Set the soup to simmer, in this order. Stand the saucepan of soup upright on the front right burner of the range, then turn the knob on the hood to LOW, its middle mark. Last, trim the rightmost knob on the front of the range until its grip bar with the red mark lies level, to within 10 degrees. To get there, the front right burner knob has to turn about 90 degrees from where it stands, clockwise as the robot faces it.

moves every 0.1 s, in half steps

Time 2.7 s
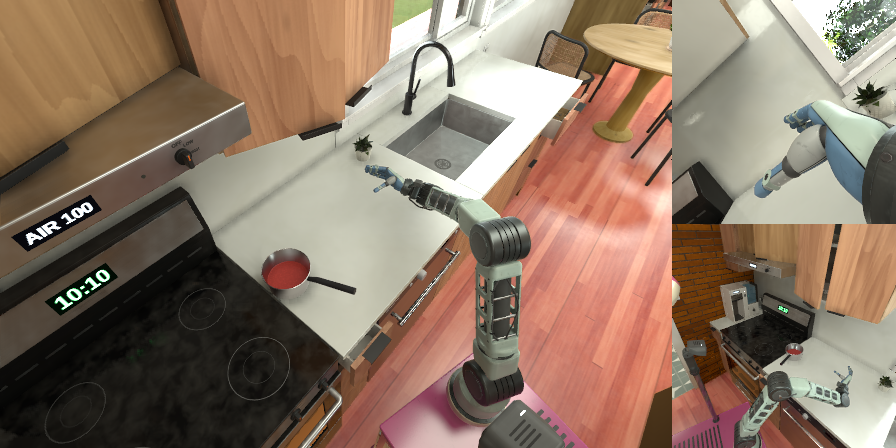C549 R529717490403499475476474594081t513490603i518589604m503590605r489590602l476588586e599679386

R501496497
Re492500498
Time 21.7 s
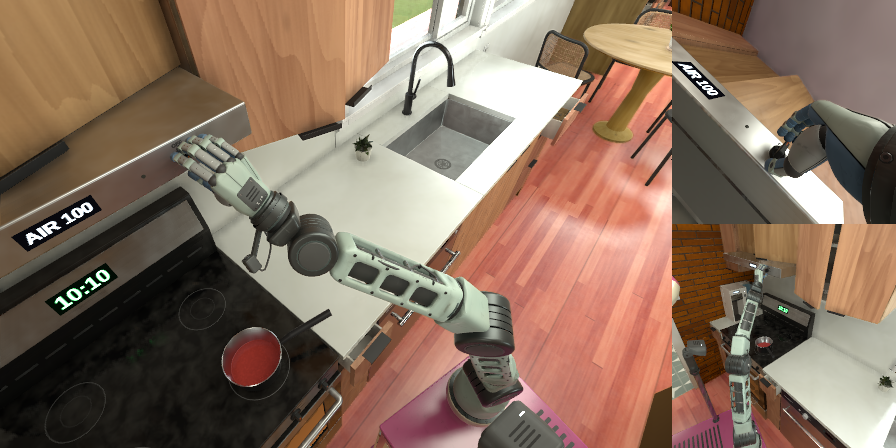C549 R446582348414484549499406467033t513515605i517561605m504560605r490562602l476562592e573675329

Rt500504500i500495500m500495500r500494500l500495500
Rt500505500i500495500m500495500r500494500l500495500
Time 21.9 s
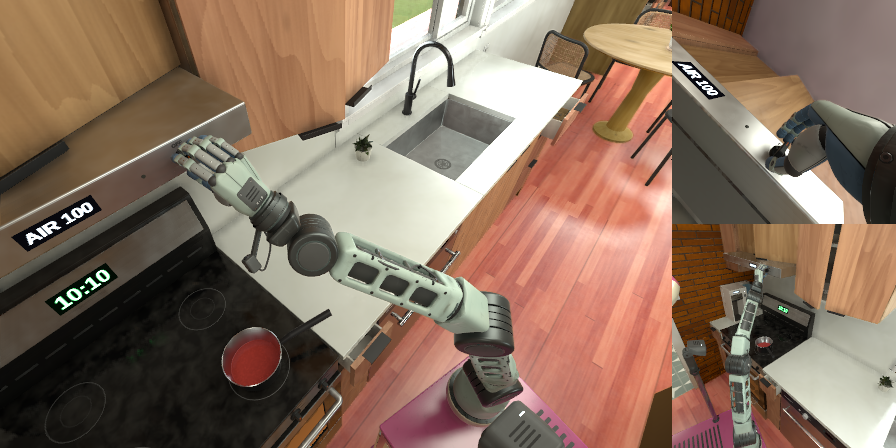C549 R447582348414484549499406467027t513518605i517558605m504557605r490558603l476559592e572675329

Rt500505500i500495500m500495500r500494500l500495500
Rt500505500i500495500m500497500r500494500l501494500
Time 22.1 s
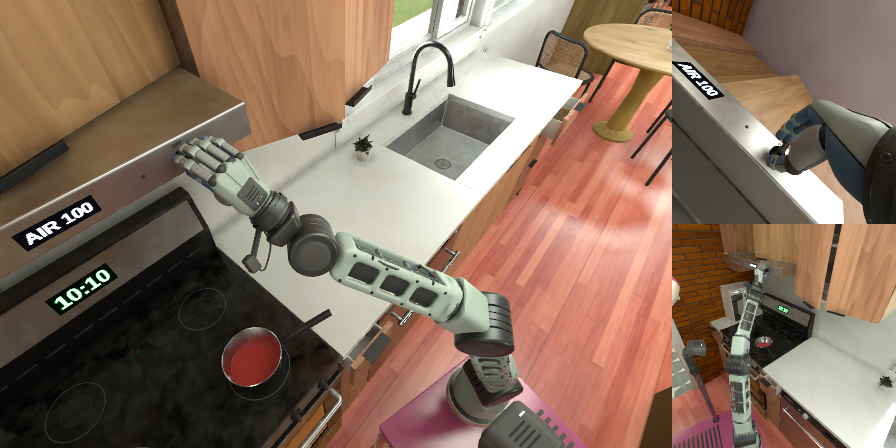C549 R447582348414484549499406467022t513521605i517555605m504556606r489554603l476556592e572675329

Rt500505500i500495500m500500499r500494500l501494500
Rt500505500i500495500r500494500l500494500
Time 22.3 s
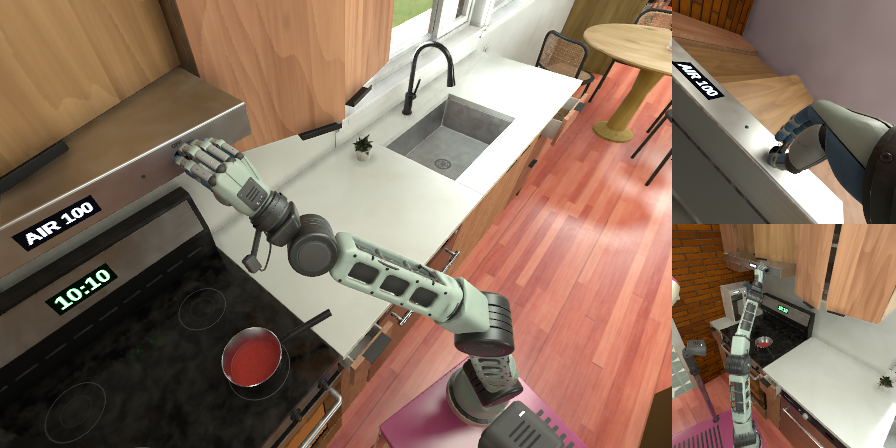C549 R447582348414484549499406467019t513523605i517552605m503556605r489550603l477552592e572675329

Rt500501500i500495500r500494500l500495500
Ri500494500r500494500l500495500
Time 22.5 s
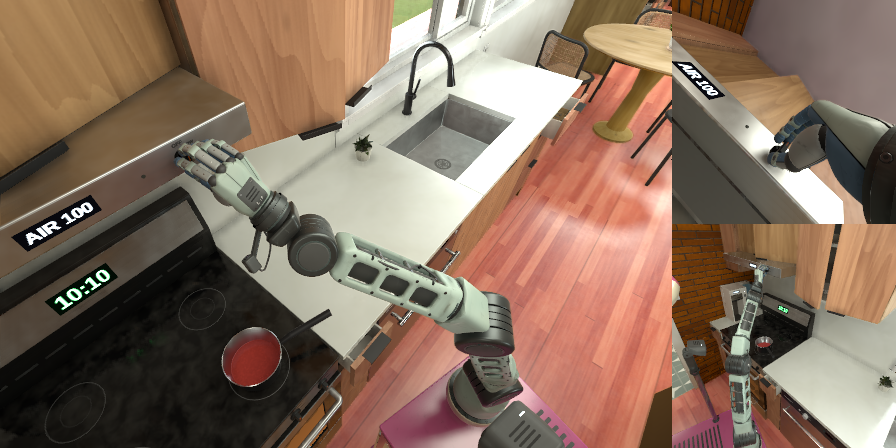C549 R447582348414484549499406467017t513523605i517549606m503557605r489547603l477549592e573675329

Ri500494499m500500501r500495499l500494500
Ri500494499l500496500
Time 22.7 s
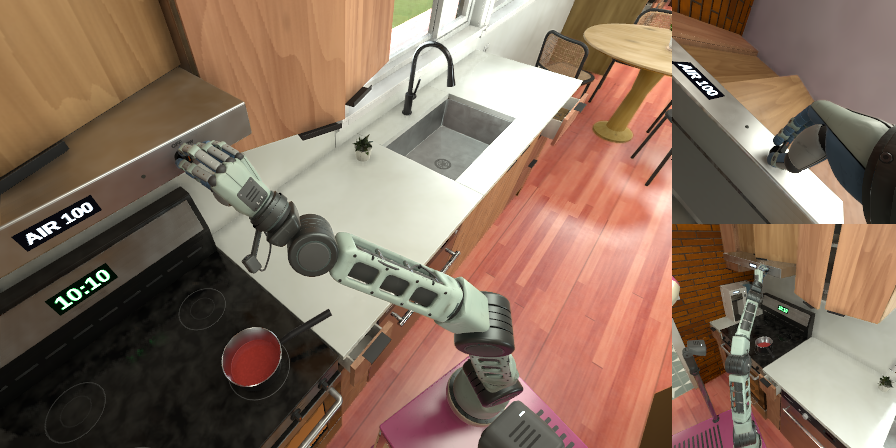C549 R447582348414484549499406467016t513523605i517545605m503557606r489543602l476545592e573675329

Rt500510498i500497499m500498500r500502500l500502500
Rt501517495i500495497m500496498
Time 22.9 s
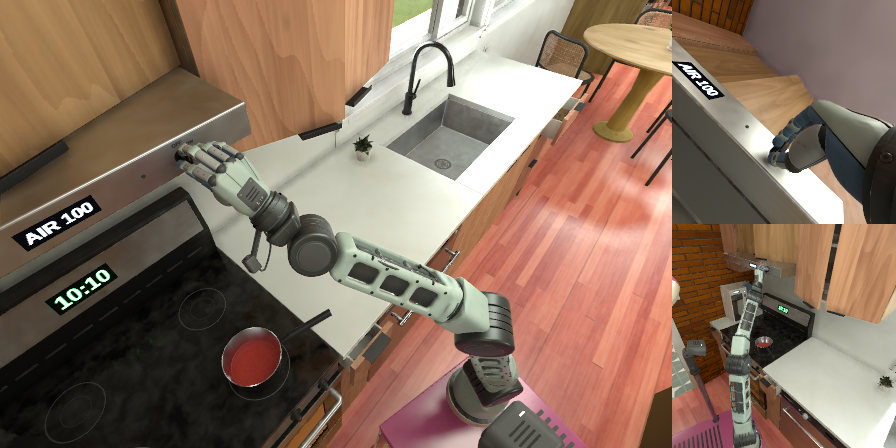C549 R447582348414484549499406467013t513524605i517542604m503557606r489544602l477546592e573675329

Rt501514496i500498498m500497498
Rt501513496i500497499m500496498r500500499l501500500
R505494497m500495499r500499500l500499500
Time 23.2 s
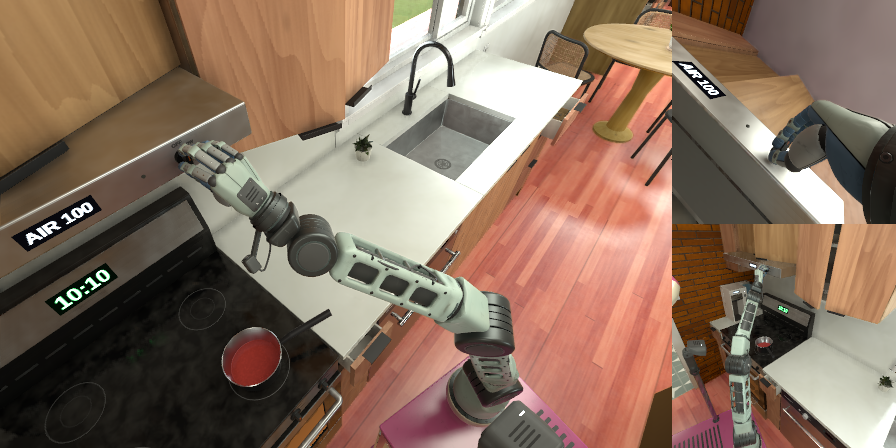C549 R446582348414484549499405467010t513526604i517540603m503557605r489545602l477547592e573675329

R507492496
Rt500513496
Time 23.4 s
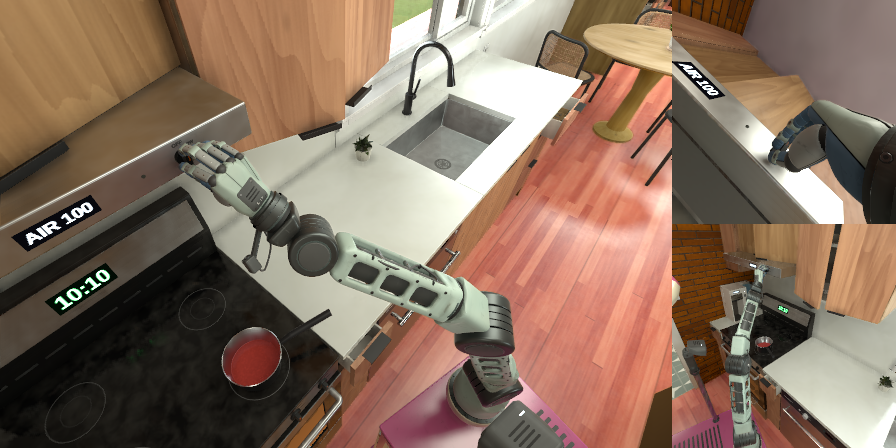C549 R447582348414484549499406467010t513525604i517538603m503556605r489545602l477547592e573675329

Rt500516495i500499499
Rt501519494i499498499m500495498
Rt501521493i499497499
R505494497497498504500t501522492i500497499m501494498
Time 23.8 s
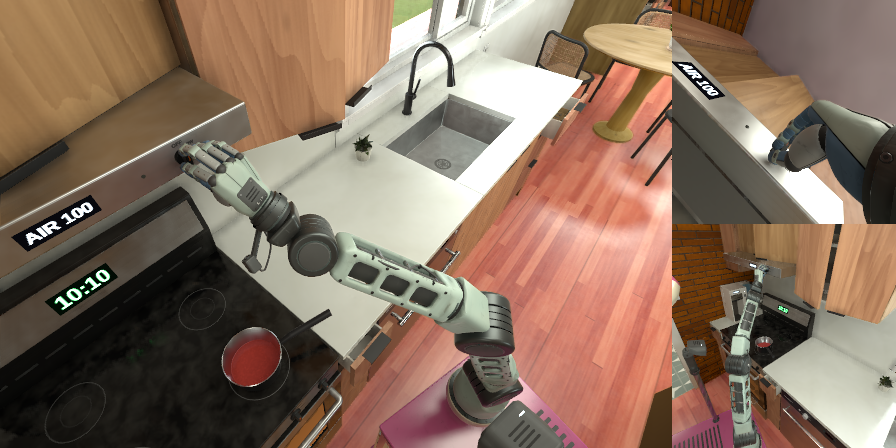C549 R447582348414484549499405468008t513525605i517537602m503556605r489545602l476547592e573675329

R505494497490496508500t501522492
R506494499484494513500
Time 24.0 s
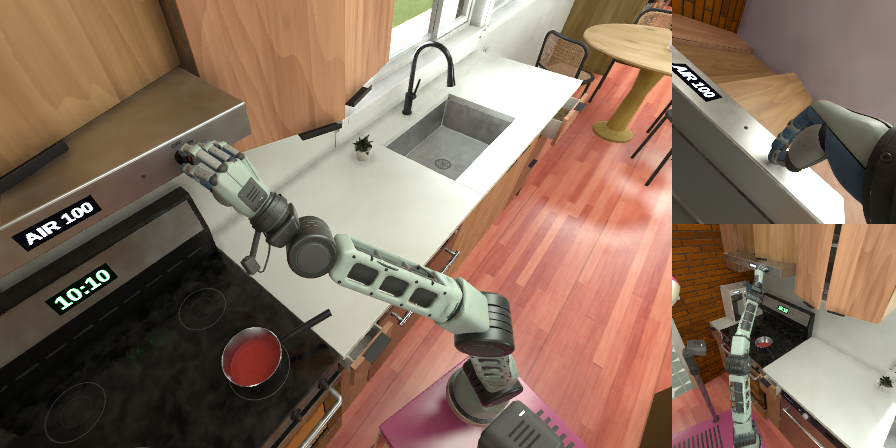C549 R447582348414483548503404472008t513525605i517536602m504556606r489545602l476547592e573675329

R506494499478492519500
R506494499477490520500
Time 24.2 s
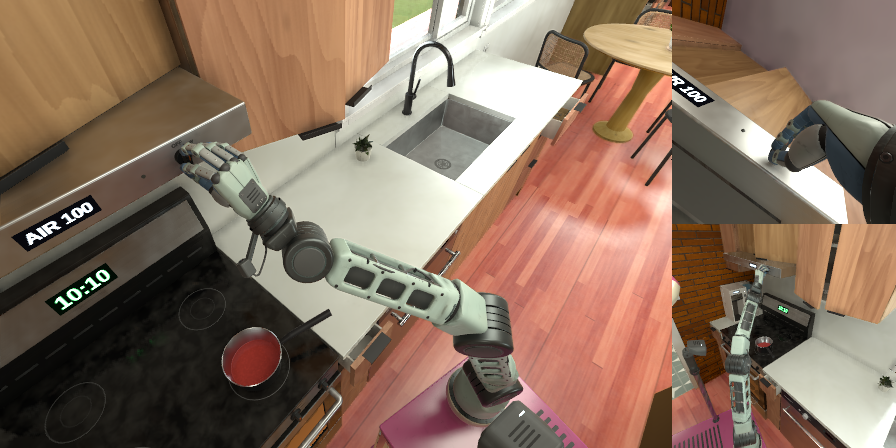C549 R447582348414481547511403480008t513526605i517536602m504556606r489545602l476547592e572675329

R505494497475490521500
R506494499475490521500
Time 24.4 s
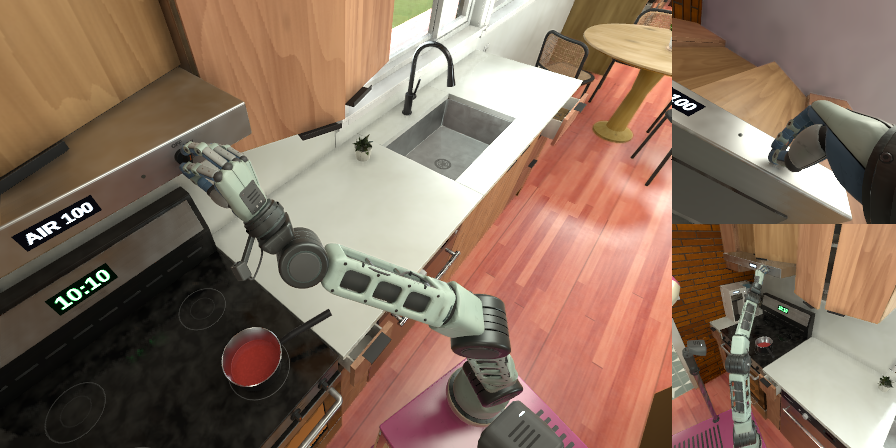C549 R447582348413480546517402488008t513526605i517536602m504556606r489545602l476547592e571676328

R506494499478490522500
R506494499479490523500
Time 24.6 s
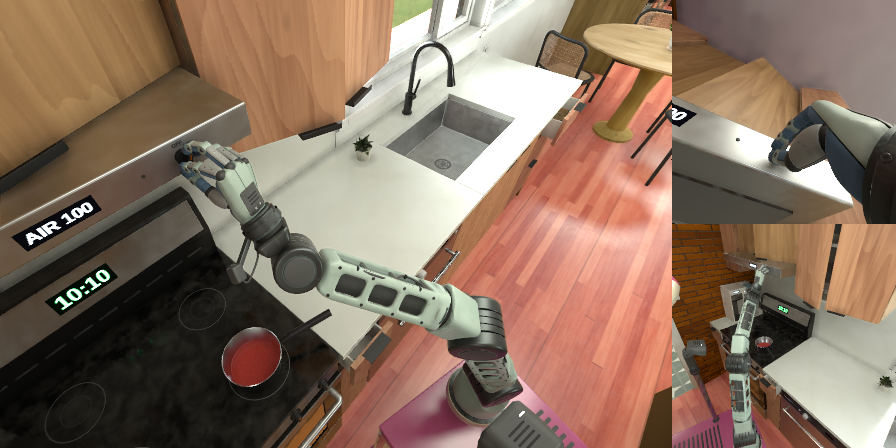C549 R447581348413477544524403497008t513526605i517536602m504556606r489545602l476547592e569676328

R508496498477490524500
R508496498477490524500
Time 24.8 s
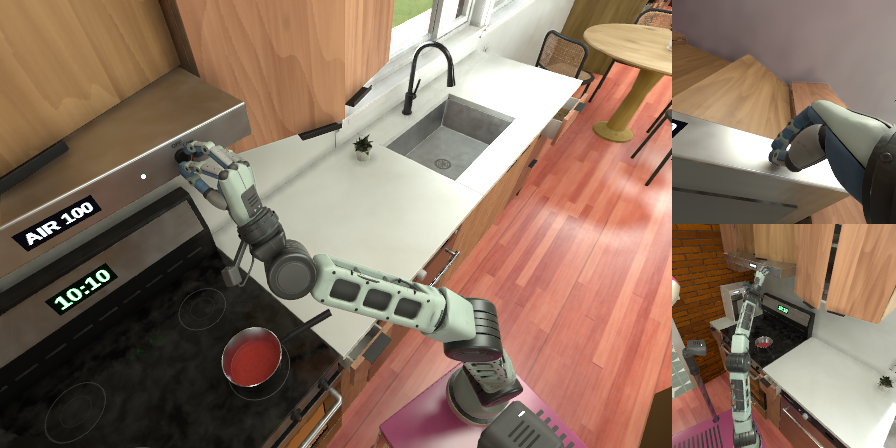C549 R447581348414472543535407508008t513526605i517536602m504557606r489545602l476547592e567677327

R506496499479490523500
R506496499479490523500m500493497
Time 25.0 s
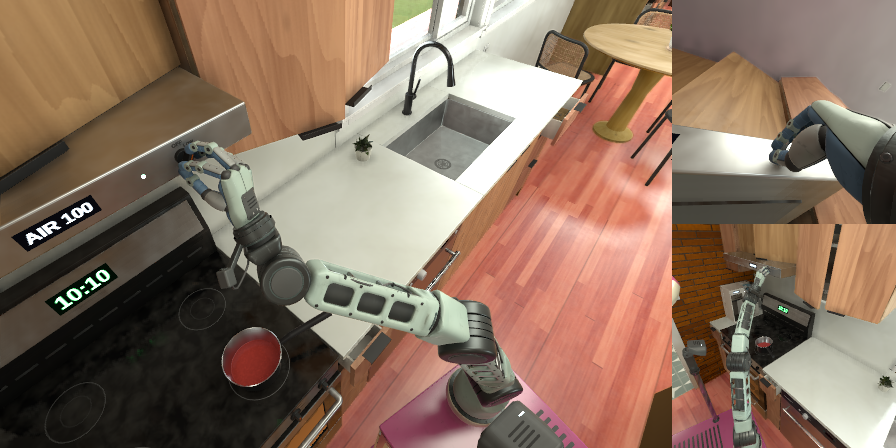C549 R447581347415468541542411517008t512526604i517536602m504557606r489545602l476547592e564679327

R507496501480490525500
R507496501481492524500
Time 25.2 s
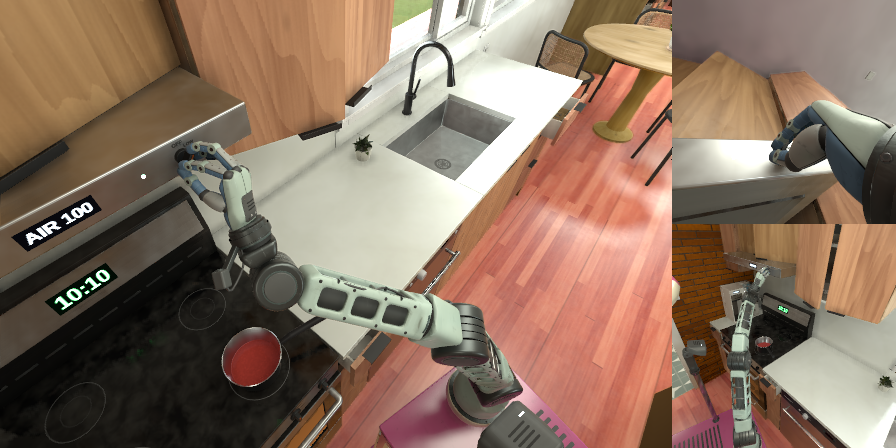C549 R447581348417463541549417525008t512526604i517536602m504557606r489545602l476547592e561680326

R508496498486494519500
R509496500489496513500
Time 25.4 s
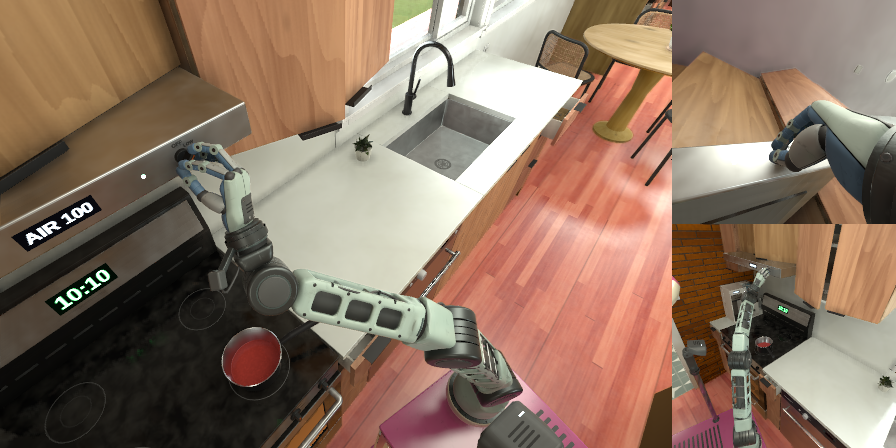C549 R447581347418460541553421530008t512526604i518536602m504557605r489545602l476547592e557682326

hold
Ri499497498
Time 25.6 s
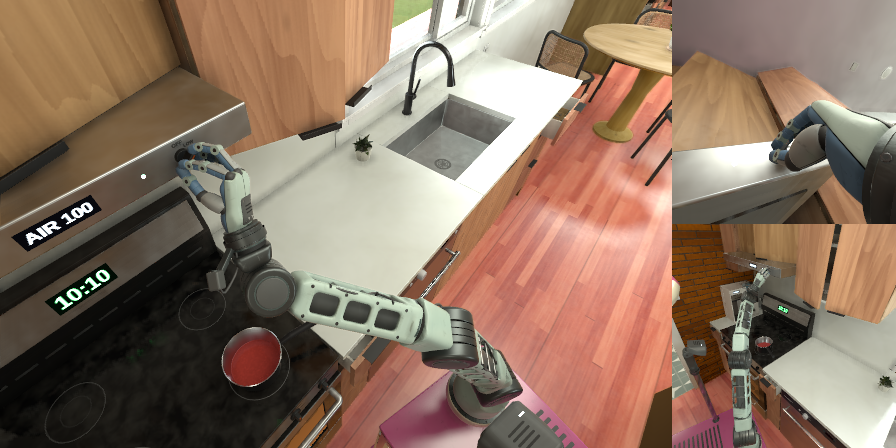C549 R447581347419459541555423532008t513527604i517537602m504557605r489545602l476547592e556683326

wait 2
R511496499t501511497i500498499m500496499
R511496496t501500500i501500500m500499500
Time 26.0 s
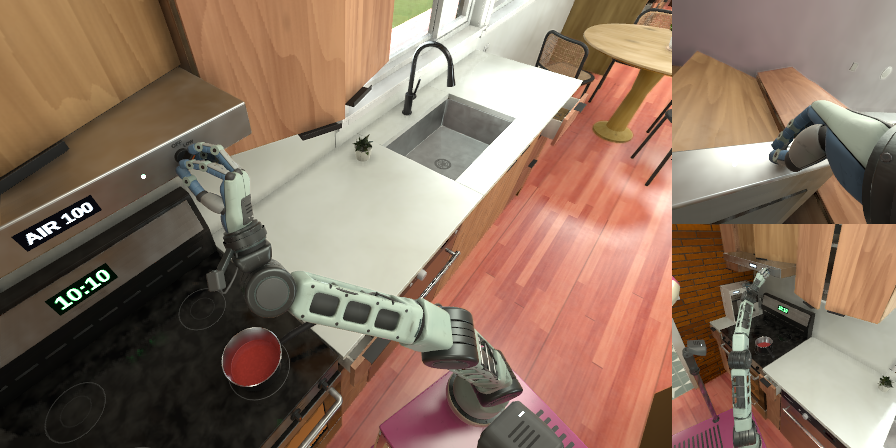C549 R447581347419459542555423532009t512526605i517537602m504557606r489545602l476547592e556683325

R517496493t500499500i501501500m500501500r500502500l500502500e515492489
R521496488t500498499i500503500m500503499r500503500l500503500
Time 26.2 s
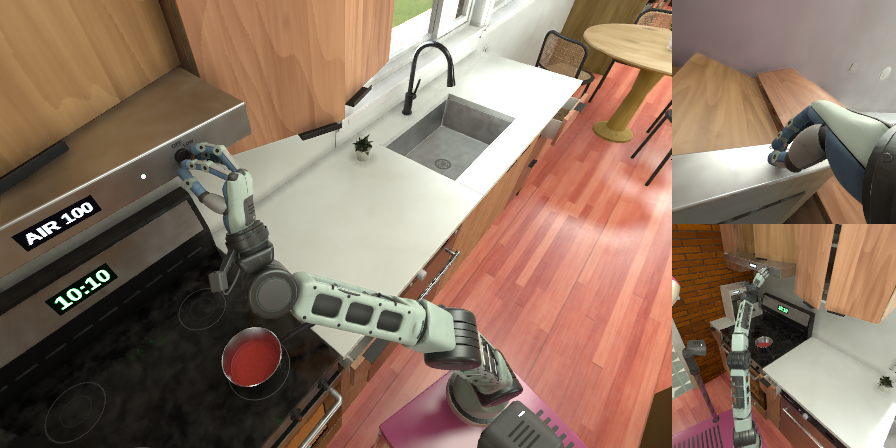C549 R449581347419459542555423532012t513523605i518537602m504558606r489546602l476548592e557682325

R524502482t500498499i500505500m500505499r500505500l500505500
R527510478t500495499i501514502m500508500r500511500l499511500
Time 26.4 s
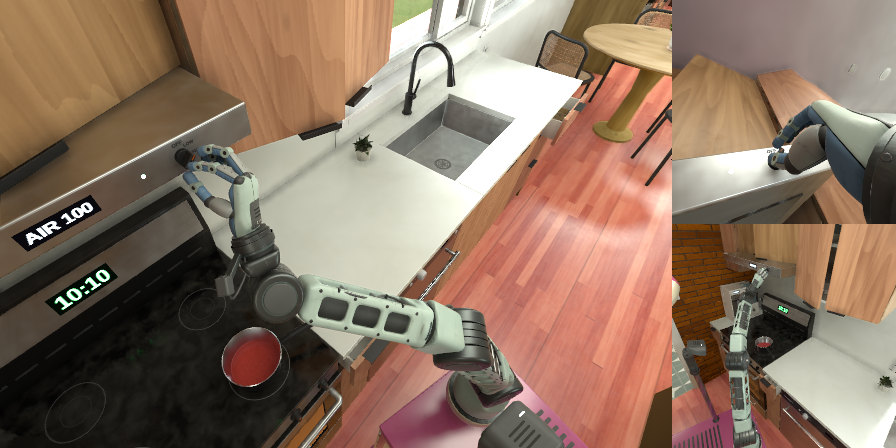C549 R450581345419459542555423532014t513523604i517539602m504560605r489548602l476550592e561680324

R530532476497500499500t500487500i501523503m500515500r500520500l500518500
R529556477493502499500t500488500i500524503m500512500r500516500l500515500
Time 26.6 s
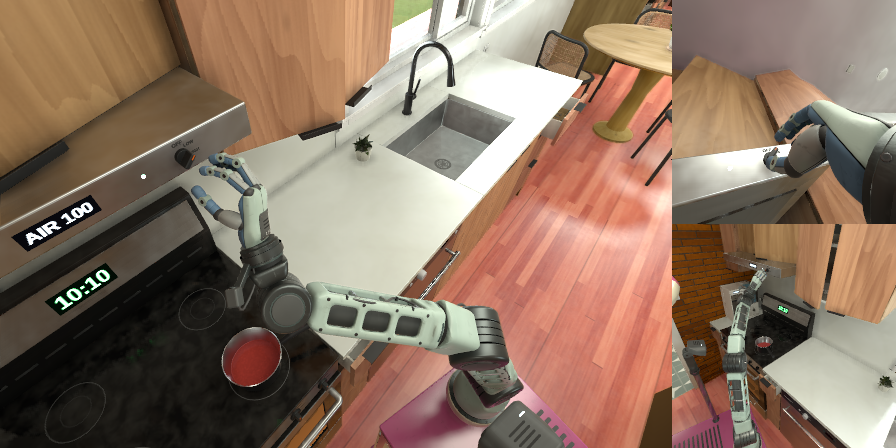C549 R454586342419460542555423533035t512515604i518556605m504570605r489561603l476563592e568677323

R522580486488502502500i499517501m500505500r500511500l500512499
R513598495483500503500i499509500m500498500r500506500l501506499
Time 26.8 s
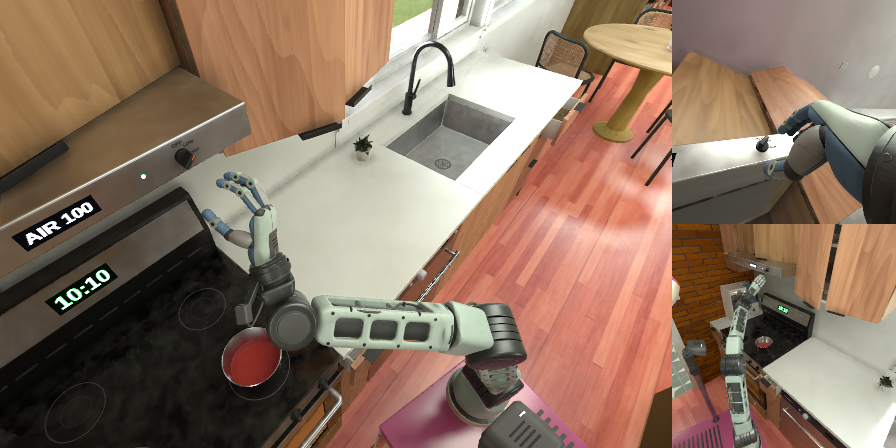C549 R456593341419461544556425535046t512511604i518565605m504573605r489566603l476568592e574675323

R509606500483500503500i500504500m500496500
R507606501483502503500
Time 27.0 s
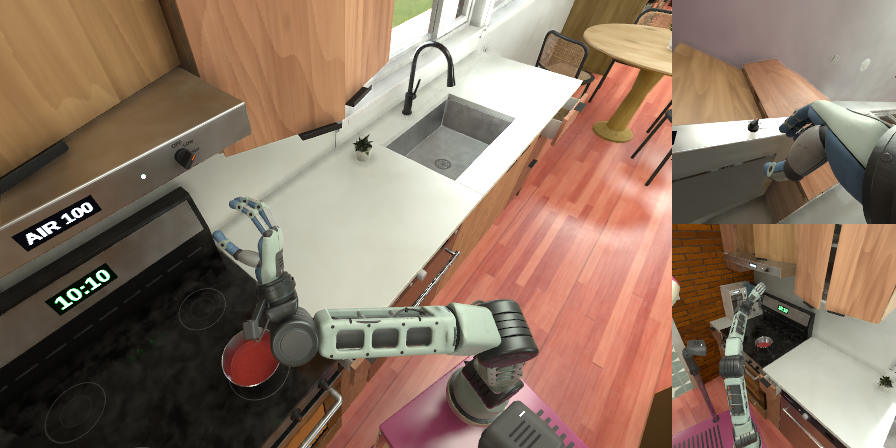C549 R457605341420463546557428540047t512510604i518568605m504571605r489569603l477571591e579673324

R508606502480502502500
R511606499480502502500
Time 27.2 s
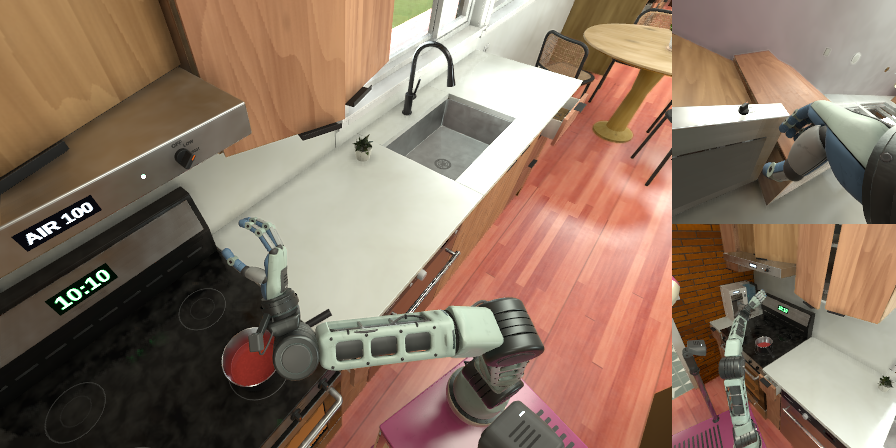C549 R458620342420466550558433546047t512509604i518569605m504569605r489570603l477571591e581672324

R516602496480502502500
R517604493482500501500
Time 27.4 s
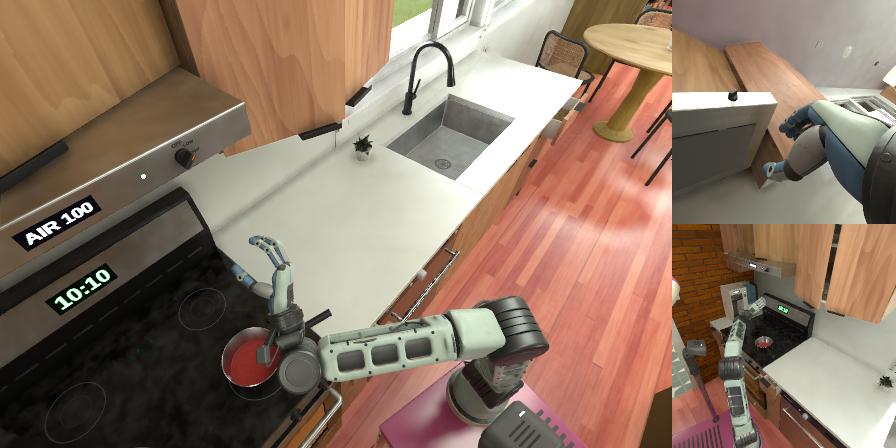C549 R459631341421469552558436550047t512509604i518569605m504569605r489570603l477571591e583672324

R520602491483500503500
R522602490481502504500e509498491
